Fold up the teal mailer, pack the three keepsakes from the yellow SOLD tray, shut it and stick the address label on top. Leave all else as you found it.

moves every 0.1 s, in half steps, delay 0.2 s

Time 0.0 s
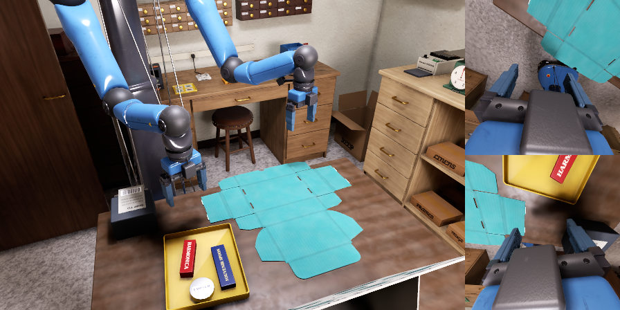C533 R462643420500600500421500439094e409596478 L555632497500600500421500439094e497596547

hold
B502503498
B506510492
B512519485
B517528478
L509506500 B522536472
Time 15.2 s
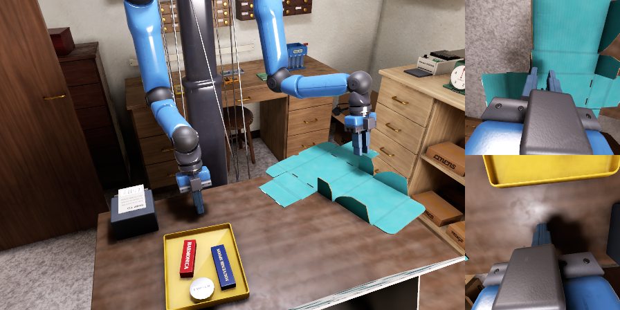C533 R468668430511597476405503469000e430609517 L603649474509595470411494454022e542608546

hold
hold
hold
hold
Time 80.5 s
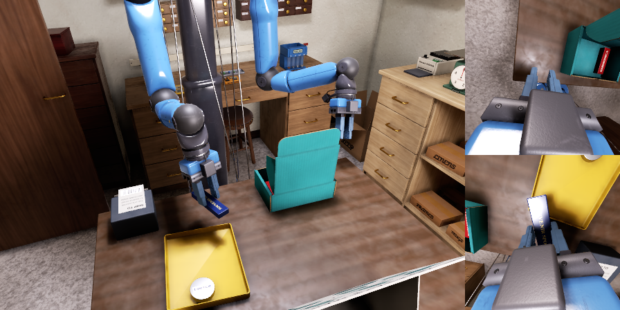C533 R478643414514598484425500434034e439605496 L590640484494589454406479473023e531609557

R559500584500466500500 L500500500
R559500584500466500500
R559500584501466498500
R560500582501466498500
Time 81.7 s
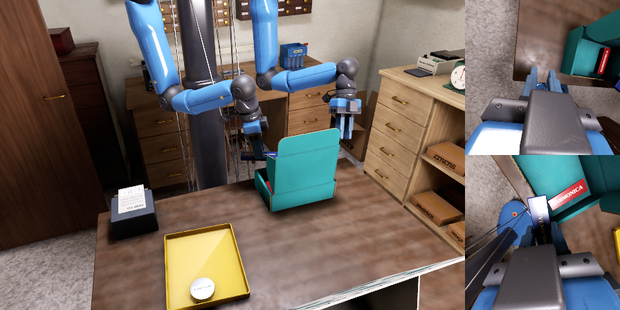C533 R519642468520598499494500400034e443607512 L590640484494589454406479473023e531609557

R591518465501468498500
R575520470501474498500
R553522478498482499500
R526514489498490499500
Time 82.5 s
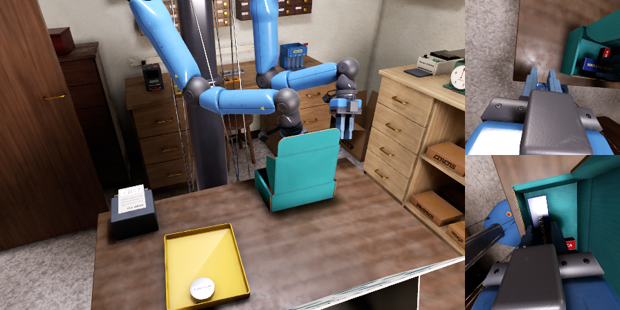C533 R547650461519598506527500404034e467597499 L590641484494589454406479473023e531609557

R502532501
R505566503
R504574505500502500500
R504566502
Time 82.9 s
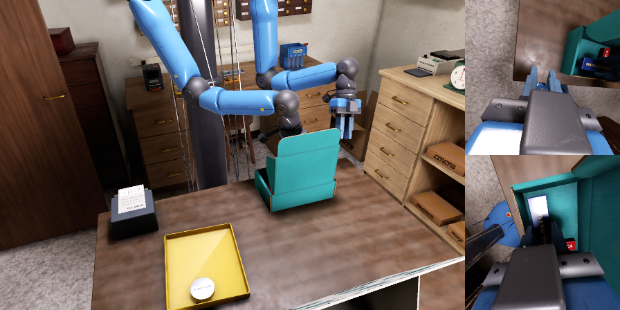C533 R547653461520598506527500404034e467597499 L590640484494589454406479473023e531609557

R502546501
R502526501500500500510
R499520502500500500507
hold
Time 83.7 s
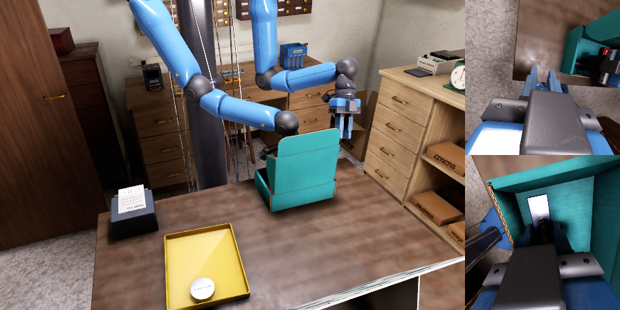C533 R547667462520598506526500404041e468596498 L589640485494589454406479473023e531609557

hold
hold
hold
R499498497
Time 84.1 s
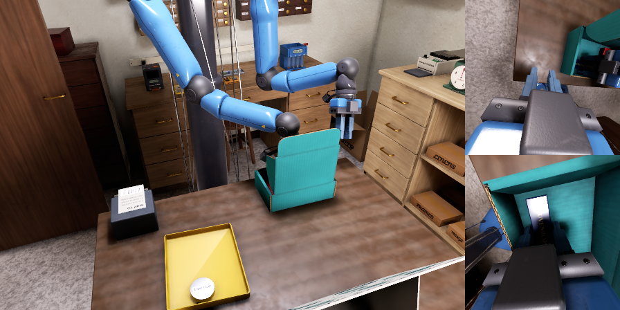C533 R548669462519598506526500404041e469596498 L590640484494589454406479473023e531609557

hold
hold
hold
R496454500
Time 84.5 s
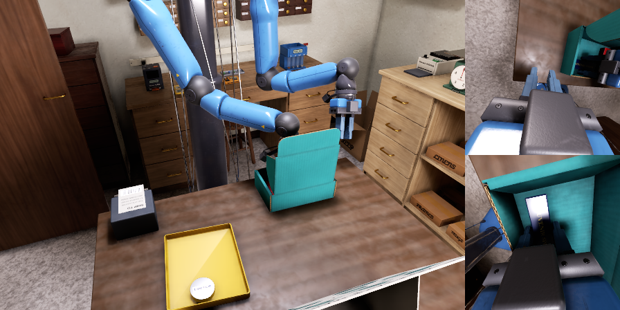C533 R548669461520598506526501404041e468596498 L590641484494589454406479473023e531609557

R490412501
R476412503
R458432507500500500531
R434452512
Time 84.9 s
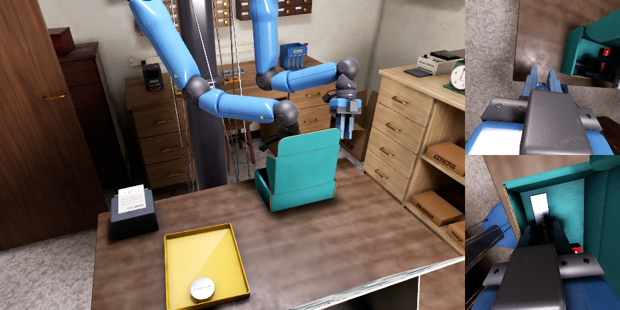C533 R546656462520598506526500404041e466597499 L590641484494589454406479473023e531609557

R416468516
R406478518
R403480511
R407484491
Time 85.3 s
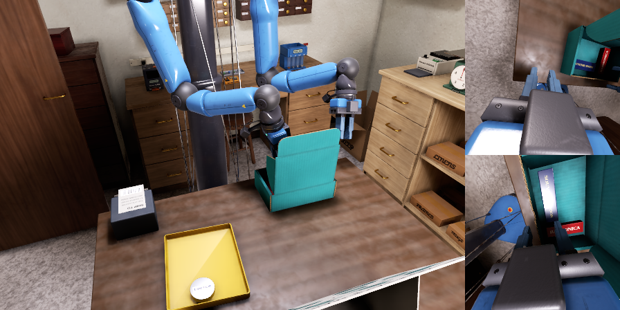C533 R531647464520598505526500403054e455603504 L590641484494589454406479473023e531609557

R414490470
R425496446
R434498428
R440498418
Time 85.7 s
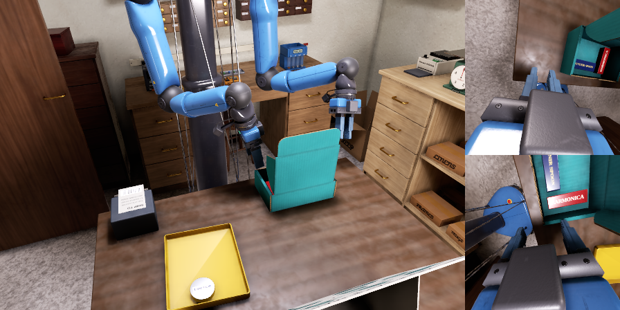C533 R513644462520598506526500403072e443607509 L590640484494589454406479473023e531609557

R439500415500502500500
R440500418497514496500
R442500419496528491500
R442500419496534491500
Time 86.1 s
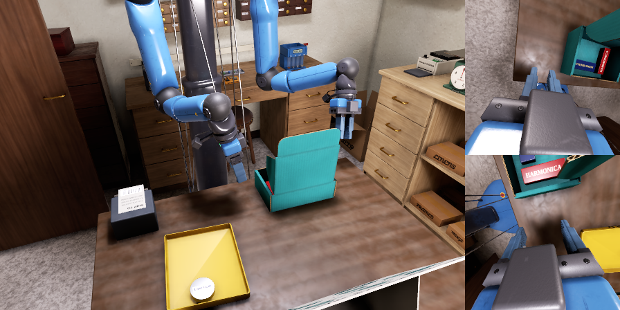C533 R497644443521598506524500403072e441607504 L590641484494589454406479473023e531609557

R441500420496534491500
R442498419497534489500
R443498417497534489500
R442500419496534491500
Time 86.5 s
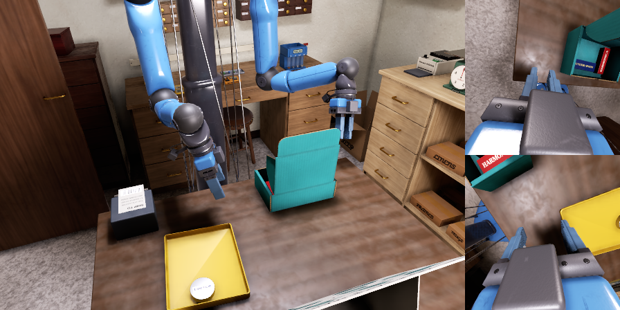C533 R484644425529596497499497400072e438606499 L590640484494589454406479473023e531609557

R443500420494534490500
R452502415494534490500
R464506410497534489500
R483514409497534489500
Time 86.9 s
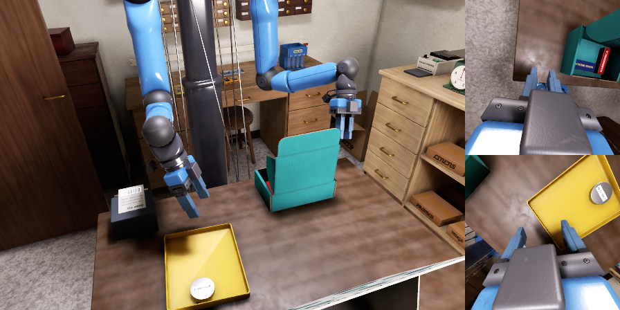C533 R471644406535593486473495404072e434604493 L590641484494589454406479473023e531609557

R505520407496534491500
R518522407496534491500
R525524407497534489500
R527524408497534489500
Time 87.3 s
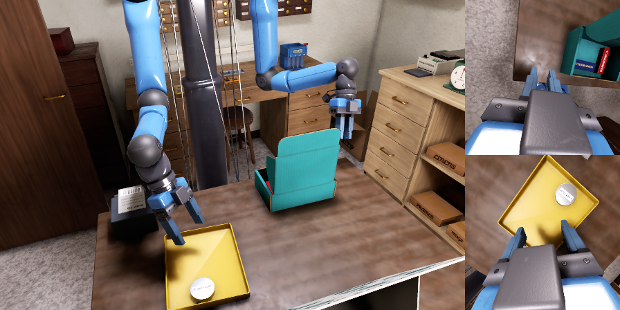C533 R468647388537590476451497413072e434599481 L590640484494589454406479473023e531609557

R527524412496534491500
R521528436495526493500
R513528464496514495500
R508518486498506499500
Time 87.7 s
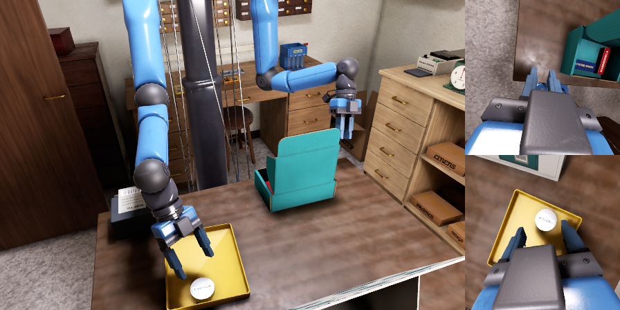C533 R473653368536586464430500429072e438590466 L590640484494589454406479473023e531609557

hold
R501500503
hold
hold
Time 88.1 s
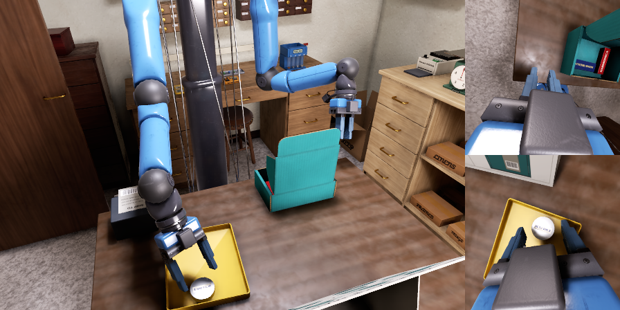C533 R474657363535585461425500434072e439585461 L590641484494589454406479473023e531609557

hold
R503532499
R504560500500500500480
R504550502
R500526500
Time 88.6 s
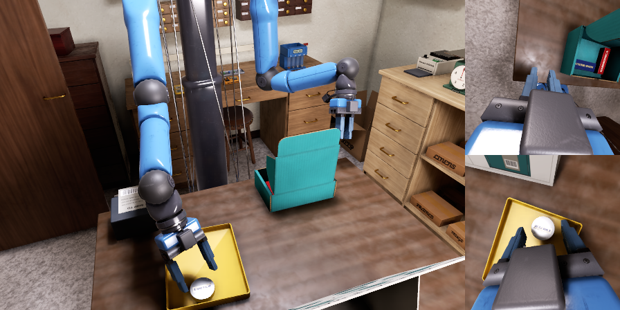C533 R474658363535585460425500433072e440584460 L590640484494589454406479473023e531609557

R499510502
R498504504
hold
hold
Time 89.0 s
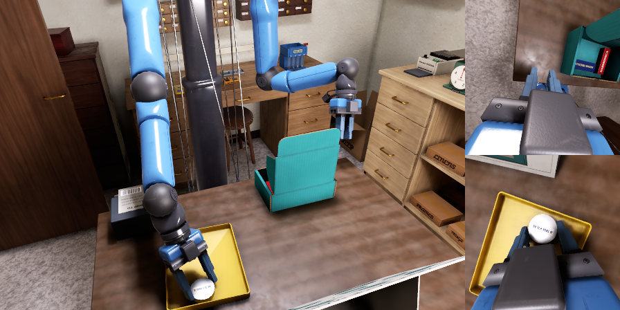C533 R475667362535585461425500433057e441577454 L590641484494589454406479473023e531609557

hold
R498488504
R498470508
R498460508
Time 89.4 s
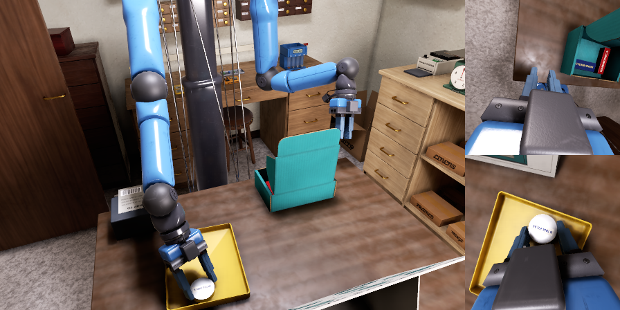C533 R475667363535585460425500434057e441577454 L590640484494589454406479473023e531609557

R498458508
R493464526501504498500
R486470551501506498500
R481472574500508500500
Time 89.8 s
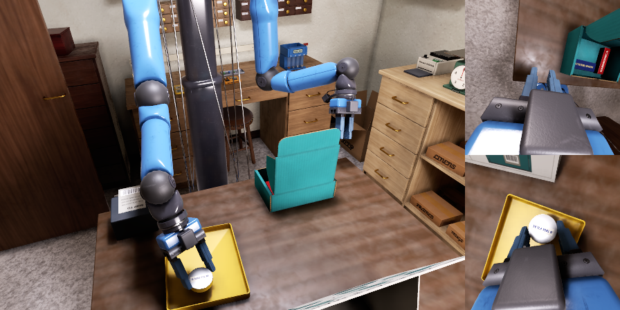C533 R475659364535585461425500433057e439586463 L590640484494589454406479473023e531609557

R477470590500508500500
R477470601498508499500
R481470603500510500500
R494474599500510500500
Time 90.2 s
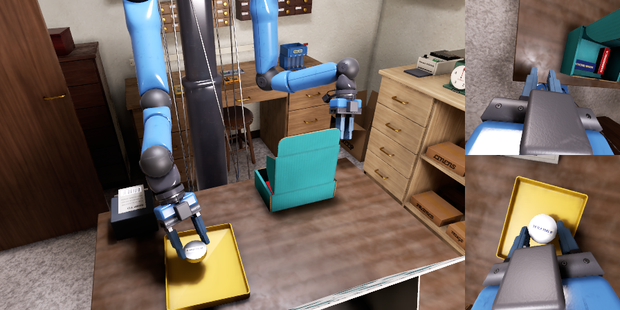C533 R470652382533585458421500439057e436600482 L590641484494589454406479473023e531609557

R516484597500508500500
R538492593500508500500
R557496588501510498500
R566500583501510498500
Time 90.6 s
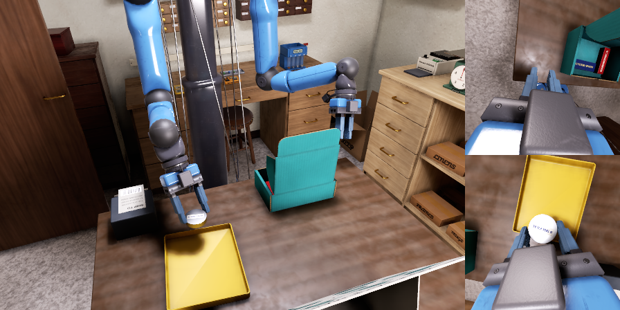C533 R471647404529585456417500445057e432607504 L590640484494589454406479473023e531609557

R569502583500508500500
R569500583500508500500
R566500583503508499500
R566500583503508499500
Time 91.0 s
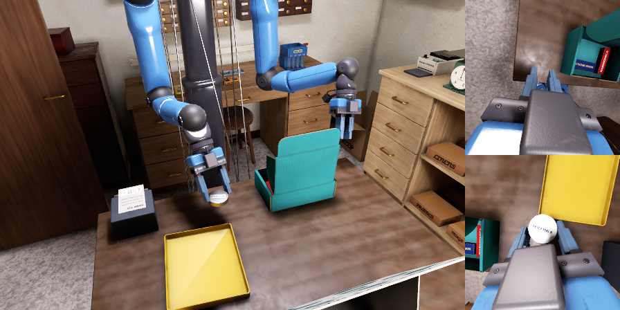C533 R486646423526585453413500451057e430609517 L590641484494589454406479473023e531609557

R567500582500510500500
R569500583500510500500
R569500583501508498500
R571502575501508498500
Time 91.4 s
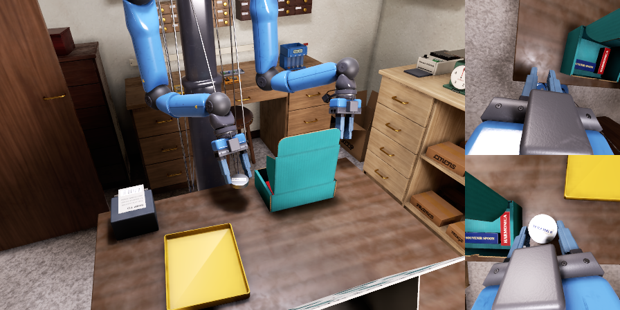C533 R501646442522585452409499458057e428609522 L590640484494589454406479473023e531609557

R575502559501508498500
R585500532503508499500
R595498506502510501500
R602498484500510500500
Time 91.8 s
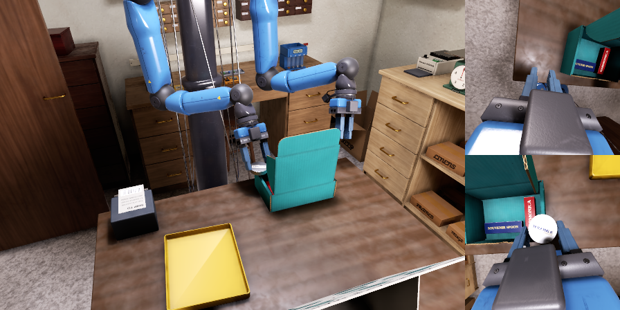C533 R515646455520584450407500463057e433609520 L590640484494589454406479473023e531609557

R604500472501508498500
R589504470501506498500
R565508476500506500500
R540510485
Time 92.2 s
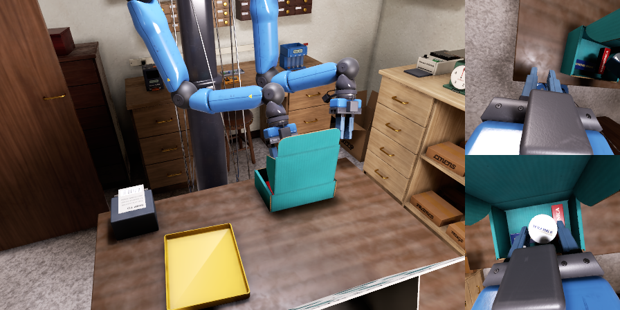C533 R540647452515585449404500471057e454605512 L590641484494589454406479473023e531609557

R515504492
hold
R497500501
hold
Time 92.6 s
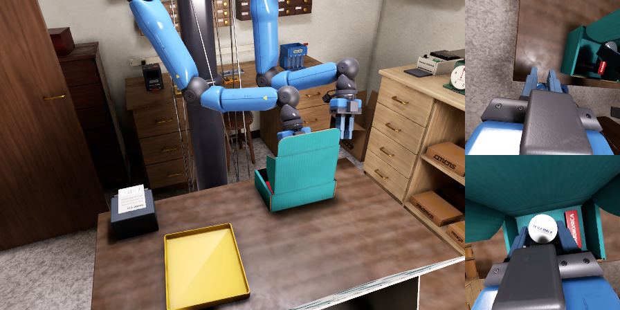C533 R547648449514585449404500473057e464600508 L590641484494589454406479473023e531609557

hold
R502536492
R505572487
R503576486
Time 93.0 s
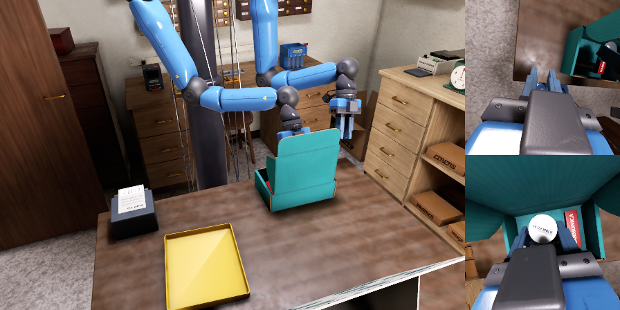C533 R547649449515585449404500473057e464601508 L590640484494589454406479473023e531609557

R504564488
R502544492
R500524496500500500510
R500510500500500500508
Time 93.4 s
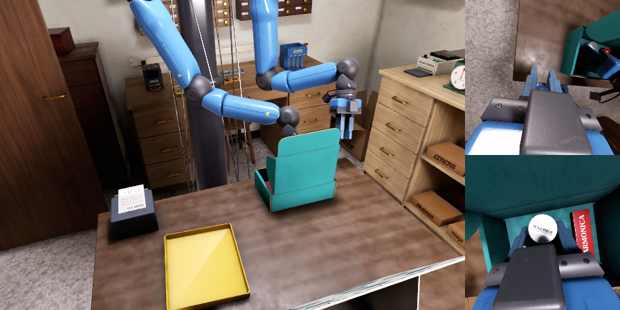C533 R548665446514585449404500473057e467599506 L590641484494589454406479473023e531609557

hold
hold
R500502500
hold
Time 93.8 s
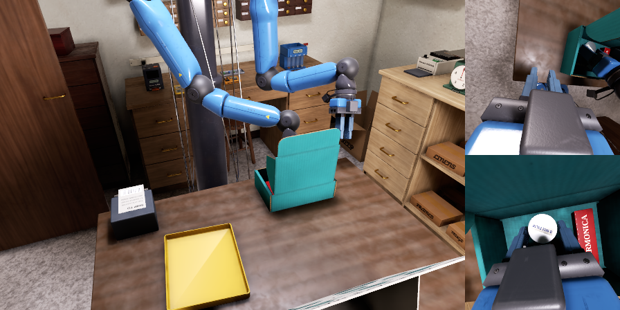C533 R548667446514585449404500473065e468598505 L590640484494589454406479473023e531609557

hold
hold
R496454507 L485488485498510487500
R490412515 L470478468495520475540
R473418520 L463474464495524472540
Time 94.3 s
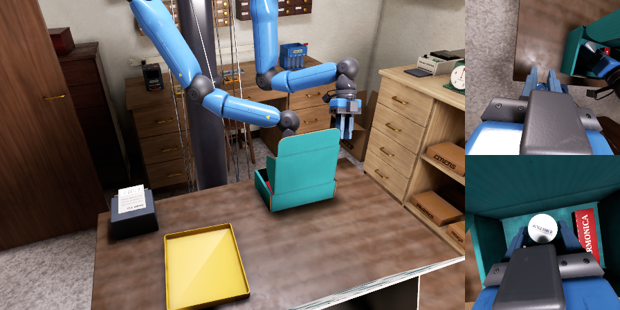C533 R548668446514585449404500473065e468598505 L590641484494589454406479473023e531609557

R453444520500500500460 L462474466495524472540
R430470521500500500460 L462474466495524472534
R409488521500500500460 L462474466495524472500
R397498522 L463474464495524472500
